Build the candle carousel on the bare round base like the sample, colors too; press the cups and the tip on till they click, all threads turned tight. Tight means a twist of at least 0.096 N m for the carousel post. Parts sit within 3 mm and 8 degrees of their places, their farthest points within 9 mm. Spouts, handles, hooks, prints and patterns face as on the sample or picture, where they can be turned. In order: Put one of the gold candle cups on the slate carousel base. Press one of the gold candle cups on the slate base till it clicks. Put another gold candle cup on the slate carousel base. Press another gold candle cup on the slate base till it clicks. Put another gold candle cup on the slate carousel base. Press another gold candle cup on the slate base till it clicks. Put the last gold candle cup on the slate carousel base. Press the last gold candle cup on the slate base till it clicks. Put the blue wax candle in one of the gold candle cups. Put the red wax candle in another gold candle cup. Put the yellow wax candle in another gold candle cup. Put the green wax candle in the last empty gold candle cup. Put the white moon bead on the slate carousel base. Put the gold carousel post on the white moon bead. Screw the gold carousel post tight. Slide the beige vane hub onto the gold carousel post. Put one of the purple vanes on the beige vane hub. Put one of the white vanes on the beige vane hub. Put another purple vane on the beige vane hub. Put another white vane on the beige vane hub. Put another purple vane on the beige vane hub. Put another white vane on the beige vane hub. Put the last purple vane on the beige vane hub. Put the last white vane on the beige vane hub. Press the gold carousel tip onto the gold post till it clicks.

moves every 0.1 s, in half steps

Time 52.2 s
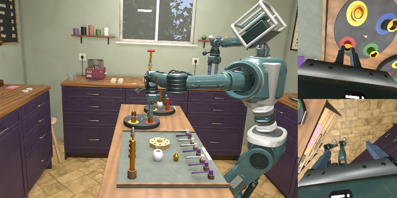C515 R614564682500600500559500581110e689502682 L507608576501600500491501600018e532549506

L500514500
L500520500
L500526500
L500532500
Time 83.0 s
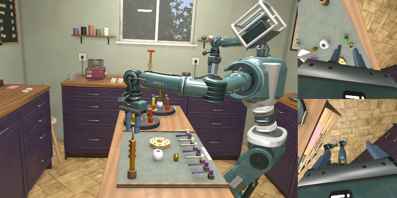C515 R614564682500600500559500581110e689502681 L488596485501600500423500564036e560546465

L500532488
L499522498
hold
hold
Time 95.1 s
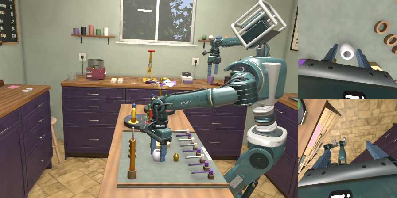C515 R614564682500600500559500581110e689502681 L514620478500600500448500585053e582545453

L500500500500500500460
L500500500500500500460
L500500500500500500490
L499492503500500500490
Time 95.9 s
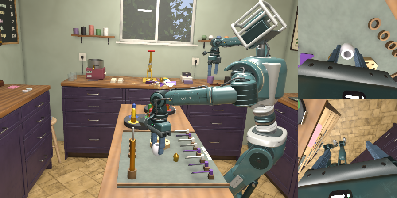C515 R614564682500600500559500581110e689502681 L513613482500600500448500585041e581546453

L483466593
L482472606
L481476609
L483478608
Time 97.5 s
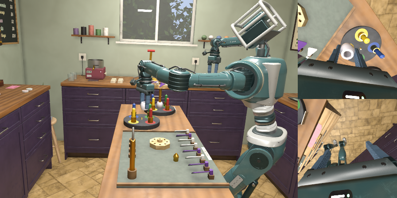C515 R614564682500600500559500581110e689502681 L498593569500600500448500585041e533545503

L490500559
L489518561
L489538566
L491548557e492512555
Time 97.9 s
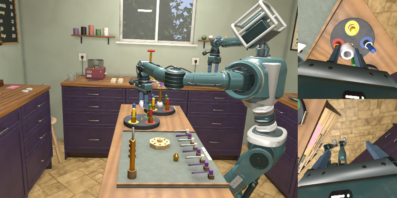C515 R614564682500600500559500581110e689502681 L496597582500600500448500585041e530547516

L495548536
L496544517
L500540504
L500526500
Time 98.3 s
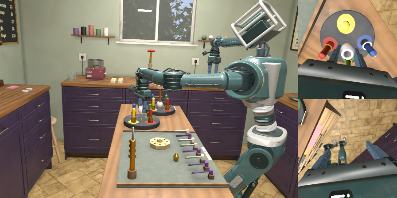C515 R614564682500600500559500581110e689502681 L495607587500600500448500585041e529550521

L500512500
hold
hold
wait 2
L502510499
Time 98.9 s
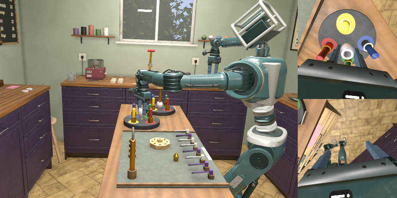C515 R614564682500600500559500581110e689502681 L495608587500600500448500585041e529551521

L502522499
L502528499501502502500
L500524500
L502518499500500500500
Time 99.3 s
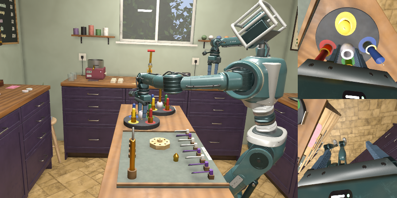C515 R614564682500600500559500581110e689502681 L495613587499600501449499586041e529553520

L500510500
hold
hold
hold
hold
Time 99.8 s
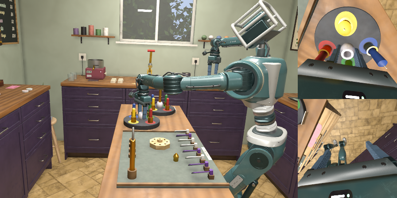C515 R614564682500600500559500581110e689502681 L495614587500600500448499586041e529553521

L500502500500500500510
L500502500500500500509
hold
hold
L500492500
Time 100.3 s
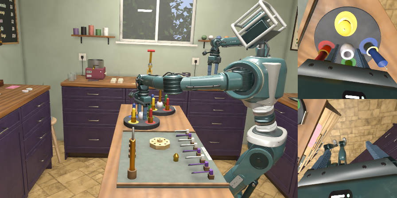C515 R614564682500600500559500581110e689502681 L495615587500600500448499586050e529553521

L500476500
L499454498
L498432494e499468491
L498426475500496500488e500462474
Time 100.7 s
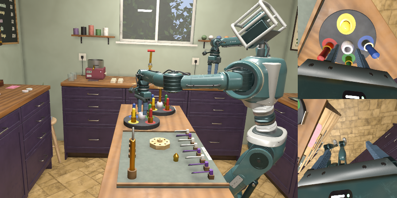C515 R614564682500600500559500581110e689502681 L495608587500600501448499586050e529550520

L497434443500492500500
L496450415500488500500
L497462401500486500500
L496470396499486498500
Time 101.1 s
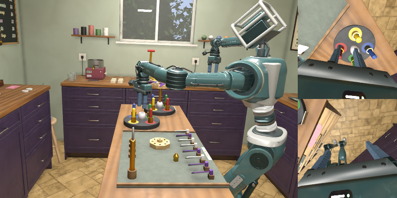C515 R614564682500600500559500581110e689502681 L495594571499600501442499581038e532545506

L495474394499486498500
L495478394499486498500
L496480392500486500500
L496482392500486500500
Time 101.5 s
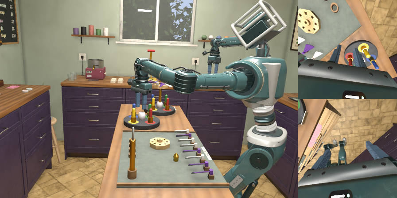C515 R614564682500600500559500581110e689502681 L494589548500600501434499575038e539545489

L496480392500484500500
L497480393499484498500
L496480392497486499500
L494482393498486501500
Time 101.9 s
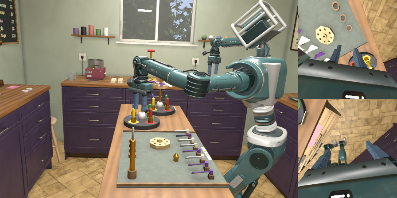C515 R614564682500600500559500581110e689502681 L493585525500600501426499567038e548545476

L496482392500486500500
L496482392499486498500
L496480392499486498500
L494480393498484501500
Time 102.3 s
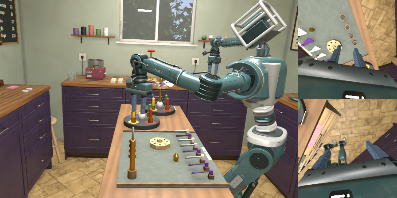C515 R614564682500600500559500581110e689502681 L493581502500600501419500559038e556546468

L495480394498484501500
L497482393499486498500
L496482392500486500500
L496480392498486501500
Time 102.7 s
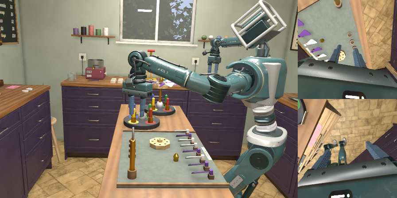C515 R614564682500600500559500581110e689502681 L492577479500600501413500550038e561546464

L496480392498486501500
L497482393499486498500
L494484393497484499500
L494494404498486501500
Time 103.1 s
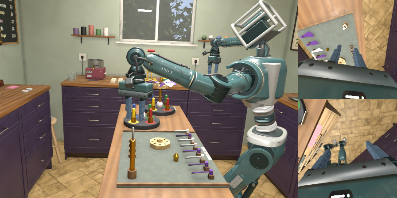C515 R614564682500600500559500581110e689502681 L491574456500600501408500540038e561545464

L496510422498490501500
L498522447498494501500
L498530478
L498526494
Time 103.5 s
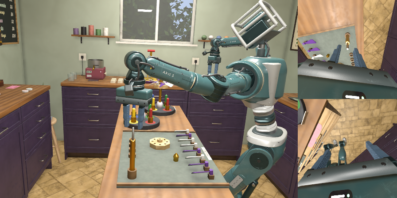C515 R614564682500600500559500581110e689502681 L491578445500600501406499535038e560545465

L500514500
hold
hold
hold
hold
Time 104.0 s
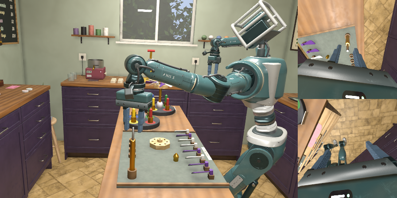C515 R614564682500600500559500581110e689502681 L491579445500600500406500535038e560545464

L497510502499498498500
L495524503
L495538503
L500544500
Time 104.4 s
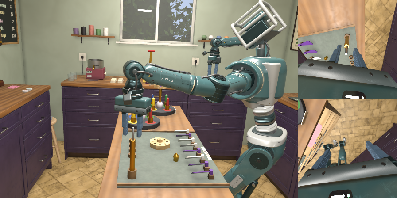C515 R614564682500600500559500581110e689502681 L490585445500600500406501535038e561545464

L502548499
L502548499
L500540500
L500530500
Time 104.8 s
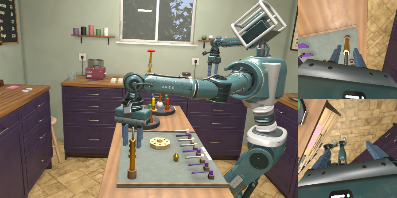C515 R614564682500600500559500581110e689502681 L490594445501600500406501535038e562546463

L500516500
hold
L500500500
L500500500500500500462
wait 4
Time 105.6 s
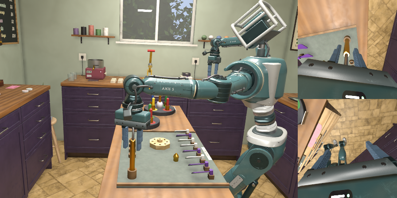C515 R614564682500600500559500581110e689502681 L490596445500600500406500534036e563546463

hold
hold
hold
L500498500
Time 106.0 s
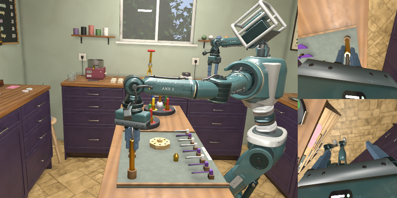C515 R614564682500600500559500581110e689502681 L490596445500600500406500534018e563546463

L500482500
L498464501
L499444503
L500432507
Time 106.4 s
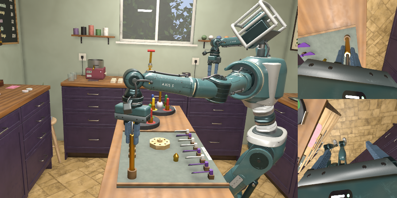C515 R614564682500600500559500581110e689502681 L490591445500600500406500534017e562546463

L499438529500498500500
L500452557
L502468586500496500500
L504480604500494500500
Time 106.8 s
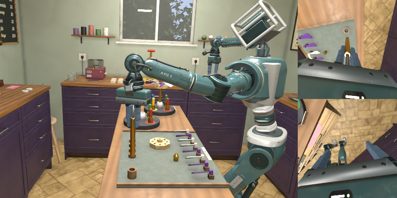C515 R614564682500600500559500581110e689502681 L490578456500600499406500533017e561545464

L506488614500494500500
L505492617502494499500
L505494617502494499500
L504492616
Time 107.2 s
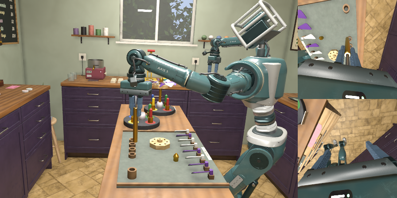C515 R614564682500600500559500581110e689502681 L491576477501600499404501529017e560545465

L504492616502496499500
L504492618502494499500
L505492617500494500500
L504492616500494500500
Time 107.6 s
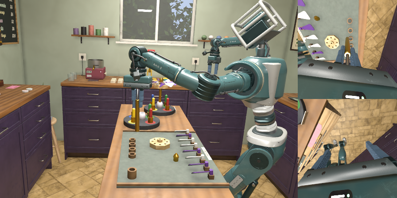C515 R614564682500600500559500581110e689502681 L492575502501600499403501526017e553545471

Re500500500 L504492616500494500500e459492544
L504492616500494500500
L506490614501494502500
L506492614502494499500
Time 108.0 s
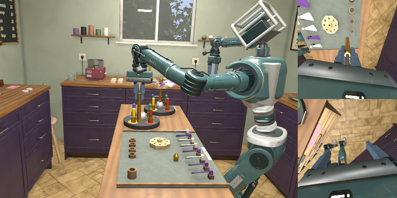C515 R614564682500600500559500581110e689502681 L493573529501600499402501521017e543544482

L503490614502496499500
L503490614500496500500
L506492614501494502500e465488576
L506492614501494502500e472476576
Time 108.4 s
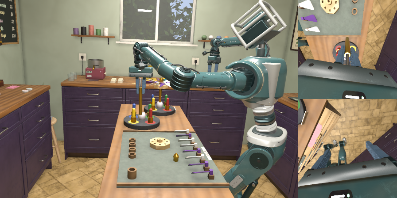C515 R614564682500600500559500581110e689501681 L493571550502600499402502518017e535543498

L506492614500494500500e477472583
L505492613500494500500e482470587
L503496602e487476581
L503502588501496502500e493486571
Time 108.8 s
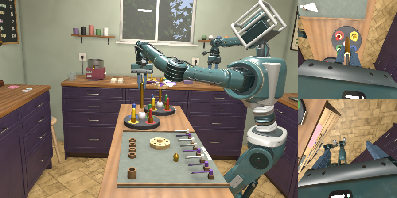C515 R614564682500600500559500581110e689502681 L494570577502600499401502513017e530537516

L502514567
L501524547500498500500
L500532523
L502532506
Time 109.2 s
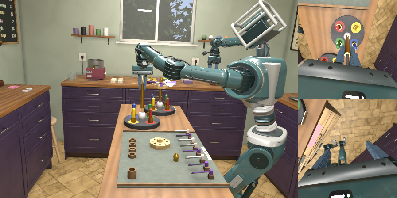C515 R614564682500600500559500581110e689502681 L495574588502600499401502511017e529538525

L502520499
hold
hold
hold
hold
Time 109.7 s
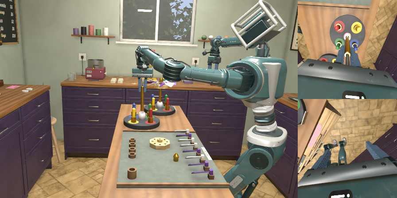C515 R614564682500600500559500581110e689502681 L495577588502600499401502511017e529539524

L502510499501500502500
L503522498500500504500
L503530498
L502530499
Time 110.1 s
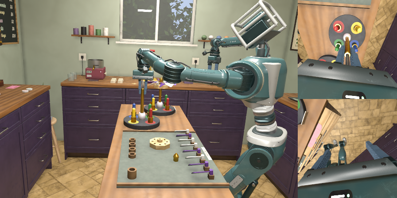C515 R614564682500600500559500581110e689502681 L495581587500600500401500511017e529541523

L500530500
L500530500
L500528500
L500524500500504500500
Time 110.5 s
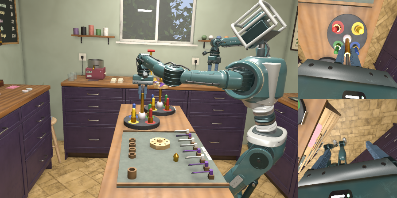C515 R614564682500600500559500581110e689502681 L495587587500600500401500511017e529544522

L500514500500526500500
L500504500500554500500e501498497
L500502500500580500500
L500502500500598500500
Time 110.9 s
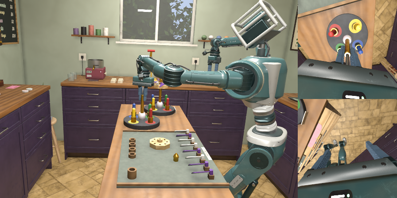C515 R614564682500600500559500581110e689501681 L495589587499600500411499545017e529544521

L500502500500606500500
L500502500500610500500e501498494
L500502500500610500500
L500502500500608500500
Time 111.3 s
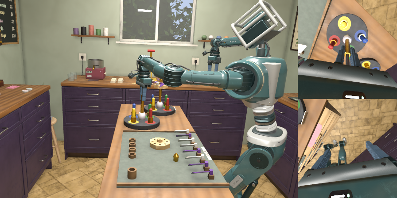C515 R614564682500600500559500581110e689502681 L495589587499600500460499592017e529544521

L500502500500608500500
L500502500500608500500e501496497
L500502500500610500500
L498502501500610500500
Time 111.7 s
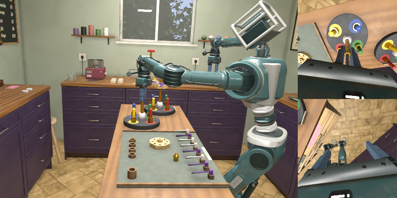C515 R614564682500600500559500581110e689502681 L495589587499600501546499589017e529544520

L498502501500610500500
L498502501500608500500e500500500
L498502501498608501500
L498502501498608501500
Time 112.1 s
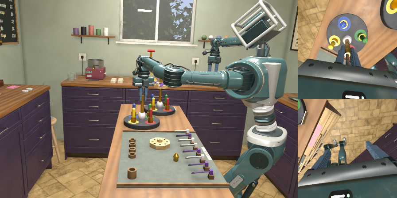C515 R614563682500600500559500581110e689501681 L495589587500600502596500529017e529545520

Re499500498 L498502501500610500500e501498502
L498502501500610500500
L498502501498608501500
L498502501500608500500
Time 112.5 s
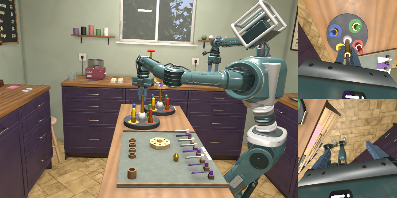C515 R614564682500600500559500581110e689501681 L495589587501600502592500461017e529545520

L498502501500608500500e499498506
L498502501500610500500
L498502501500610500500
L499502503500610500500
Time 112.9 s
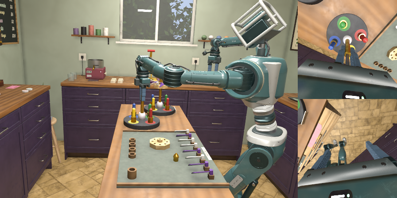C515 R614564682500600500559500581110e689501681 L495589587501600501527501404017e529545521

L499502503500608500500e501496502
Re500506500 L500502500500606500500
L500502500500592500500
L500502500500570500500
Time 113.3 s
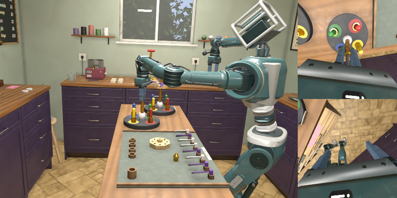C515 R614564682500600500559500581110e689502681 L495589587501600500455501411017e529545522

L500502500500540500500
hold
hold
L500502500500500500500
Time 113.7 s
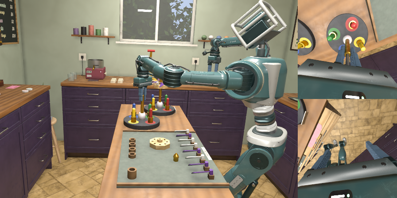C515 R614564682500600500559500581110e689502681 L495589587501600500440500420017e529545522

L500504500500496500510
L500504500500472500508e501496497
L498502501500444500500
L498498501501418502500
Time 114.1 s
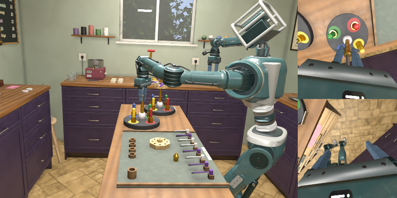C515 R614563682500600500559500581110e689501681 L495590587501600500457501410025e529545522

L500500500501400502500
L499498498500390500500e501496497
L501500497500388500500
L500500500500390500500
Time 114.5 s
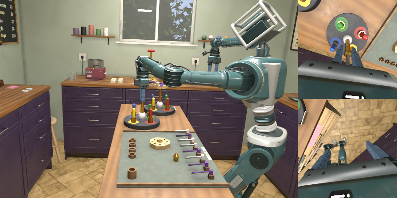C515 R614564682500600500559500581110e689502681 L495589587501600501532501405025e529545521

L502500499500390500500
L500500500500388500500e501498497
L500500500500388500500
L500500500500388500500
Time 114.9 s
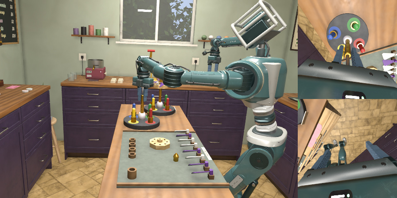C515 R614563682500600500559500581110e689501681 L495589587500600502590501457025e529545521

L501500497500388500500e501498494
L501500497500390500500
L500500500500390500500
L501500502500388500500e499498503
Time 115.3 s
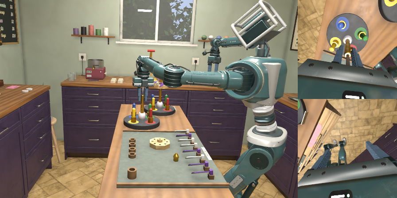C515 R614564682500600500559500581110e689502681 L495590587499600501593500536025e529545520

L501500502500388500500
L502500499500390500500
Re499500498 L502500499500388500500e500498500
L501500502500388500500
